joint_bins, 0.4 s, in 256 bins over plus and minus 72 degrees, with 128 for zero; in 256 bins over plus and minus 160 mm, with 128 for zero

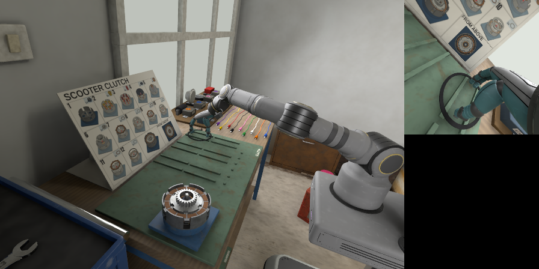R joints 151 -71 103 75 97 58 -53, 651 -77 848, 0 0 -100, 100 2 0, 60, tips 13 3 105, 18 75 105, 4 76 105. Torso joints 455. Base. Camera 304 719 1279, 35 -82 -45, -90 -42 7

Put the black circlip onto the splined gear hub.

128 128 129 128 128 127 127 254 128 121 128 128 135 128 128 136 128 128 128 128 128
